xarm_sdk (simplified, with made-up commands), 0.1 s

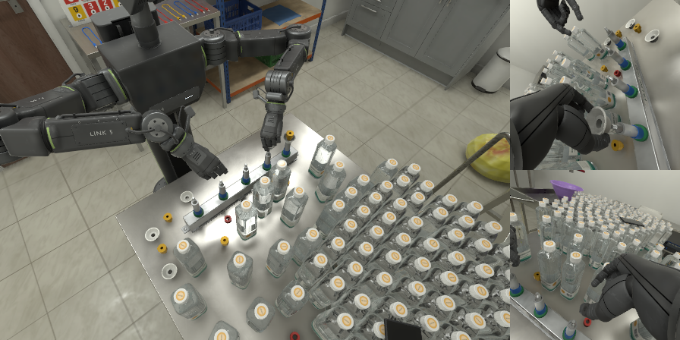R 463 -49 250, -6 41 -91, 99 15 0, 18, tips 12 18 105, 13 61 105, 6 36 62, -8 34 55, -18 33 50. L 451 158 180, 15 9 -98, -50 87 0, 17, tips 13 -18 104, 13 -58 105, 6 -38 53, -8 -34 48, -18 -34 43. Base. Camera 831 -242 823, -43 38 -82, 64 77 3
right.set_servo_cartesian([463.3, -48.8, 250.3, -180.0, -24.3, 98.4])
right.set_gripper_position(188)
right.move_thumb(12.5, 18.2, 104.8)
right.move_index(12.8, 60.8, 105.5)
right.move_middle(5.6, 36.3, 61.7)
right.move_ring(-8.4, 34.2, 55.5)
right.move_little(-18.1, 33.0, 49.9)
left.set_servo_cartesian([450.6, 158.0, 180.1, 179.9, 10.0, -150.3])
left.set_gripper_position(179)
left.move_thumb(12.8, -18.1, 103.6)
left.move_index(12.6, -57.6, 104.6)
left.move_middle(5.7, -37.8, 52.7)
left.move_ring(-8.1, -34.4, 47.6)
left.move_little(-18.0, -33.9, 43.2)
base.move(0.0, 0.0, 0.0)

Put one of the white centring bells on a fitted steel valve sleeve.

right.set_servo_cartesian([463.2, -49.0, 250.3, -180.0, -24.3, 98.4])
right.set_gripper_position(190)
right.move_thumb(12.2, 17.9, 104.8)
right.move_index(12.8, 60.1, 105.5)
right.move_middle(5.6, 35.9, 61.3)
right.move_ring(-8.6, 34.0, 54.9)
right.move_little(-17.9, 33.0, 49.9)
left.set_servo_cartesian([450.3, 158.3, 169.4, 179.9, 10.0, -150.3])
left.set_gripper_position(17)
left.move_thumb(13.7, -28.6, 101.4)
left.move_index(14.1, -46.0, 101.9)
left.move_middle(5.7, -37.9, 52.6)
left.move_ring(-8.2, -34.6, 47.4)
left.move_little(-17.7, -34.0, 43.2)
base.move(0.0, -0.1, 0.0)
